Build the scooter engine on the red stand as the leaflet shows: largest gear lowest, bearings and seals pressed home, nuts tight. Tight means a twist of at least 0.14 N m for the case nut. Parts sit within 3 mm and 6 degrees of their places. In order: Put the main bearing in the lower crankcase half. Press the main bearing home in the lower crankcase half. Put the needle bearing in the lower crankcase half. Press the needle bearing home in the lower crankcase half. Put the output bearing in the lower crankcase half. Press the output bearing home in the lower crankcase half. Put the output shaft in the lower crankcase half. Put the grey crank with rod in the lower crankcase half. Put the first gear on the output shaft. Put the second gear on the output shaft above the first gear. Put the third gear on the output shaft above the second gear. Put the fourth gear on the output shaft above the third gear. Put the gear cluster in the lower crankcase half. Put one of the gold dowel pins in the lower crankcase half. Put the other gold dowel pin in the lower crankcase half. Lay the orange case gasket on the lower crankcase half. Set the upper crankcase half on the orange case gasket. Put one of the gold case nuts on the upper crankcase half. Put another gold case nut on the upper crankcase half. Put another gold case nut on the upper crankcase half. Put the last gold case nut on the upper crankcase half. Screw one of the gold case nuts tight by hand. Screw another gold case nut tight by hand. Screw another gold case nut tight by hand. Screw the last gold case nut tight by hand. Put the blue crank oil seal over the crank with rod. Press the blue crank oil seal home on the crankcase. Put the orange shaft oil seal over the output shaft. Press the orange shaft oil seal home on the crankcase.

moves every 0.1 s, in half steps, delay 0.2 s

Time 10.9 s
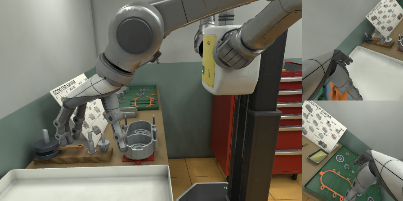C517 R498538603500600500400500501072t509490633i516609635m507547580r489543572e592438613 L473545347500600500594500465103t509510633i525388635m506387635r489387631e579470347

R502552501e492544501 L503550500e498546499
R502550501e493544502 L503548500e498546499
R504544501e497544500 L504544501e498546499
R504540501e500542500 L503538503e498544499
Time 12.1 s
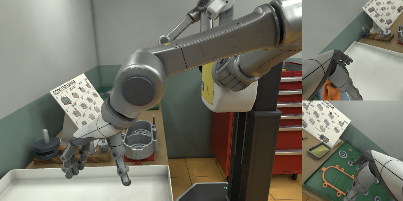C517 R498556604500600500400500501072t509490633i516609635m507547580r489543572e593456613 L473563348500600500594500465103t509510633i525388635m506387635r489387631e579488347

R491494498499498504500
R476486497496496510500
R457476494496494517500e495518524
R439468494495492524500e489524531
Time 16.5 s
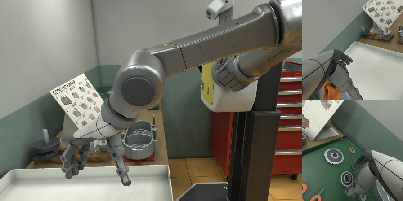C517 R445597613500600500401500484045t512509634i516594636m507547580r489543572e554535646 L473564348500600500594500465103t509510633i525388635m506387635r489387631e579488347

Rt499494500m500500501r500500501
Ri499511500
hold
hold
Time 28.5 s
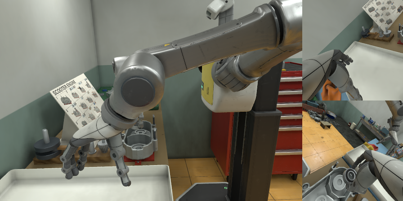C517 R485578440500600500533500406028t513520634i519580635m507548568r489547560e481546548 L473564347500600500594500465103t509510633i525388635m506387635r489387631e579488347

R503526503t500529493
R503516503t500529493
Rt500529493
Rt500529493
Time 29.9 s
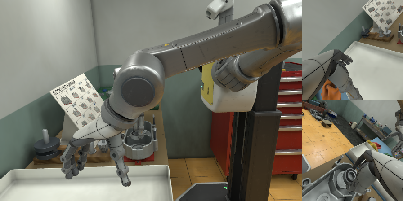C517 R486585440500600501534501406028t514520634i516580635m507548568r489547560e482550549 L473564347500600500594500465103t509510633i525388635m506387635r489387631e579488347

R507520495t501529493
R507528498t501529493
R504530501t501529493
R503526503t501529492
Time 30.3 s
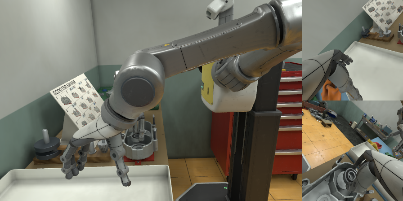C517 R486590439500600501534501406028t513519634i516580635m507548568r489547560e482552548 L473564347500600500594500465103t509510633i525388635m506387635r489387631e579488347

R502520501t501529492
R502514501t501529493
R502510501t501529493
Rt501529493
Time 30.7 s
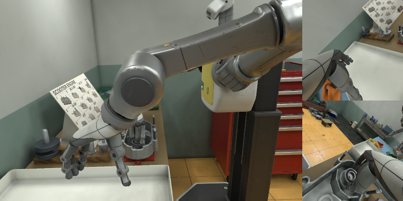C517 R486594439500600501534501406028t514520634i516580635m507548568r489547560e483555548 L473564347500600500594500465103t509510633i525388635m506387635r489387631e579488347

Rt501529493
Rt501529493
Rt501529493
Rt501529493
R500502503t501529493
R500508503t501529493
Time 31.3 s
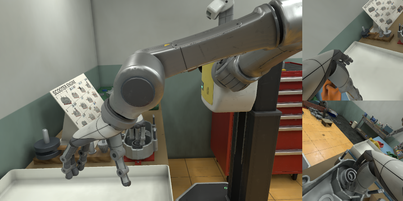C517 R486596439500600501534501406028t513519634i516580635m507548568r489547560e483556548 L473564347500600500594500465103t509510633i525388635m506387635r489387631e579488347

R503510503t501529493
R504508501t501529493
R503508503t500529493
R502506501t500529493
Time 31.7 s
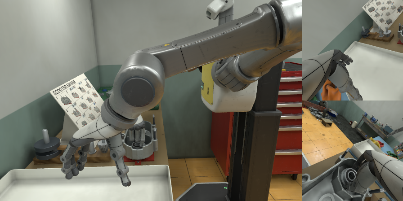C517 R486598439500600501534501406028t513519634i516580635m507548568r489547560e484557548 L473564347500600500594500465103t509510633i525388635m506387635r489387631e579488347

Rt500529492
Rt500530492
Rt500529493
R503502503t500529493
R502498501t500529493
Rt500529493
Rt500529493
Rt500529493
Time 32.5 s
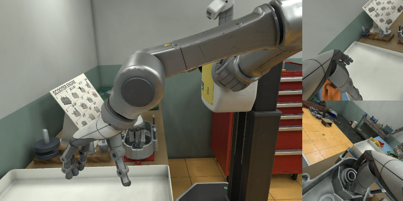C517 R486598439500600500534500406028t513519634i516580635m507548568r489547560e484557548 L473564347500600500594500465103t509510633i525388635m506387635r489387631e579488347

Rt500529493
R502498501t500529493
Rt500529493
Rt500529493
Rt500524495i503477495
Rt500509499i501491499
Rt500499500i500501500
hold
Ri500501500
Rt500500499
Rt500498500i500502500
Rt500496500i500504500
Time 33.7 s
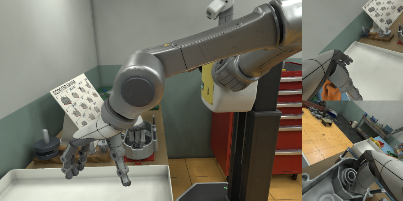C517 R486598439500600501534501406032t513517634i516583635m507548568r489547560e484557548 L473564347500600500594500465103t509510633i525388635m506387635r489387631e579488347

Rt499495500
hold
Rt499495500
R502492504i500503500
R499484504t499494500i500504500
R498478506
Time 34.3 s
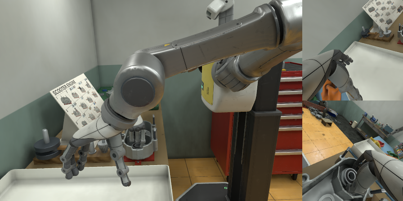C517 R486598439500600501534501406034t513516634i516584635m507548568r489547560e484557548 L473564347500600500594500465103t509510633i525388635m506387635r489387631e579488347

R498476506t499493500
R498484506i499500500
Ri500499500
Rt499497499i500498500
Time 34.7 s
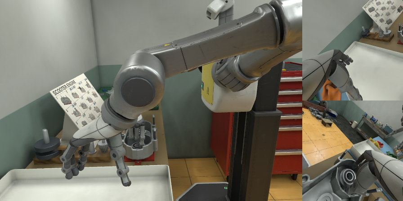C517 R486594440500600501534501406039t512512634i516587635m507548568r489547560e483555549 L473564347500600500594500465103t509510633i525388635m506387635r489387631e579488347

R502498501t500498500m500499512r500496511
Rt500503500i500496500
Rt501507501i500493500
Rt501510500i500490500
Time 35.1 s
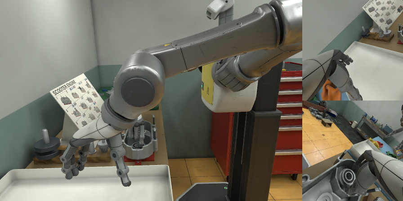C517 R485594440500600501534501406036t512513634i516585635m507547578r489543569e483555548 L473564347500600500594500465103t509510633i525388635m506387635r489387631e579488347

Rt501509500i500489500m500500501
Rt501508500i500495500
Rt501508500i500495500
Rt500503499i501493498
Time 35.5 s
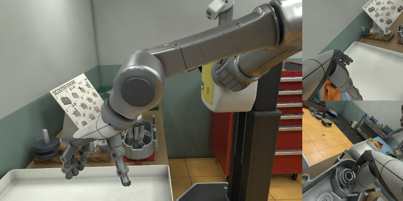C517 R485594440500600501534501406020t514524634i516574636m507547580r489543571e483555548 L473564347500600500594500465103t509510633i525388635m506387635r489387631e579488347

Rt500499500i500498500
Rt500501500i500500501
Rt500503501i499501501
Rt500503500i500496499
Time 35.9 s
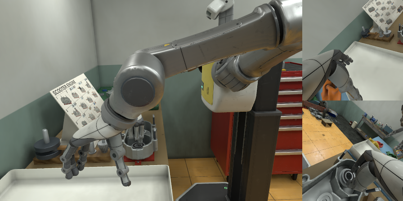C517 R485594440500600501534501406015t515527634i517570635m507547580r489543571e483555548 L473564347500600500594500465103t509510633i525388635m506387635r489387631e579488347

Rt500502500i500500499
Ri500501500
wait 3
R502502501
R502506501
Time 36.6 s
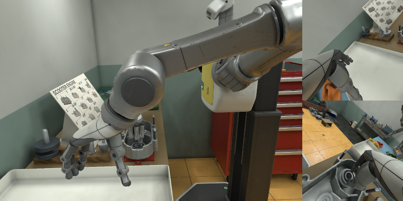C517 R485594439500600501534501406012t515530634i516571636m507547580r489543571e483555548 L473564347500600500594500465103t509510633i525388635m506387635r489387631e579488347

R502510501
R502512501
R502516504
R502520504
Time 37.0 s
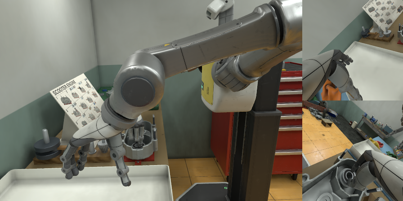C517 R485595439500600500534500406012t515530634i517570635m507547580r489543571e483556548 L473564347500600500594500465103t509510633i525388635m506387635r489387631e579488347

R500526503t500501500
R500530503
R499534504t500502500
Rt500505499i500499500
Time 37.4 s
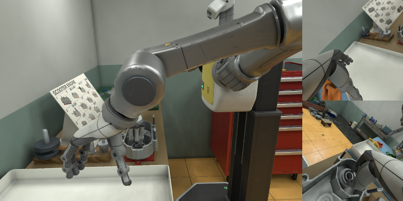C517 R486596439499600499534500406013t515529634i516569635m507547580r489543571e484556548 L473563348500600500594500465103t509510633i525388635m506387635r489387631e579488347

R499536504t501511497i501492498m500500497r500501498
Rt501518495i502486496r500500497
Rt503526492i504479493m500500496r500500497
Rt503530490i504476491m500500497r500500497
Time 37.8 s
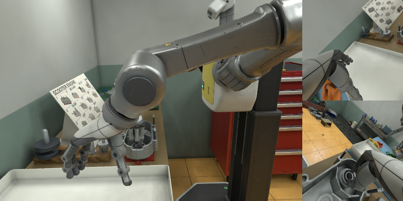C517 R486596439499600500534500406013t515528634i516568634m507547578r489544569e484556548 L473563348500600500594500465103t509510633i525388635m506387635r489387631e579488347

Rt502526492i502487495m500500497r500500497
R504496495498500499500t499495503i496521508m500500502r500500504
R507490492497500497500i496523508
R507474495t498489503i497520505
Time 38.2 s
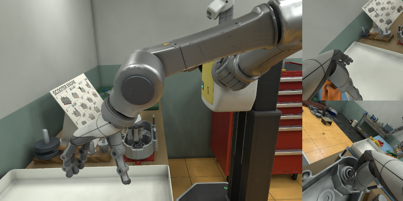C517 R484596441498600502533502406000t516536632i520549628m507547575r489543566e483556548 L473563348500600500594500465103t509510633i525388635m506387635r489387631e579488347

R505440504496504499500t498491501i499513501m500500502
R499416523497508500500t499493499i500509500m500500502
R494420550498508499500
R487442576500510500500t500499499
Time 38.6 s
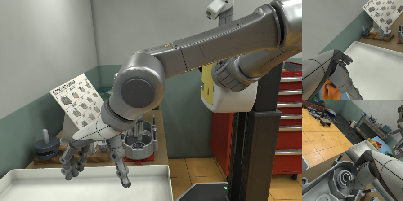C517 R485586441499600500531500405021t514525635i516576635m507547579r489543571e482551550 L473563347500600500594500466103t509510633i525388635m506387635r489387631e579488347

R481468595500514500500
R480486605501518498500
R481498610501516498500
R481500613501514498500
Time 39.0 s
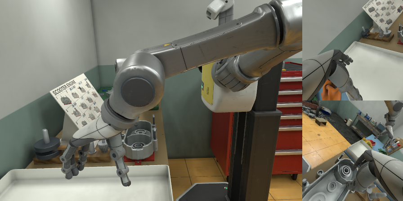C517 R481578459500600500521500402023t514524634i517578635m507547580r489543571e482548568 L473564347500600500594500465103t509510633i525388635m506387635r489387631e579488347

R480502615501512498500
R478502614501512498500
R478502614501512498500
R480500615500512500500
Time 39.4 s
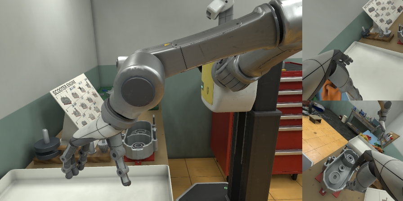C517 R477578482500600500512500401023t514524634i517578635m507547580r489543571e489548590 L473564347500600500594500465103t509510633i525388635m506387635r489387631e579488347

R480500615501512498500
R480502615501512498500
R479502612501512498500
R479500612503512500500
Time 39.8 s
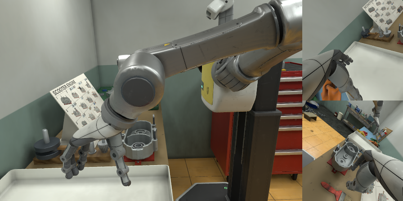C517 R473578502500600499504499400023t514524634i517578635m507547580r489543571e498547605 L473564348500600500594500465103t509510633i525388635m506387635r489387631e579488347

R478500614503512500500
R479500612500512500500
R479502612500512500500
R479500612501512498500
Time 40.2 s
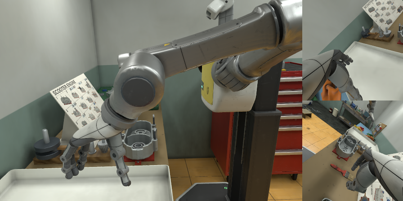C517 R468578529500600499494499400023t514524634i517578635m507547580r489543571e515543625 L473564347500600500594500465103t509510633i525388635m506387635r489387631e579488347

R479500612501512498500
R479500612501512498500
R481500613502512501500e553470533
R479500612502512501500e546468527
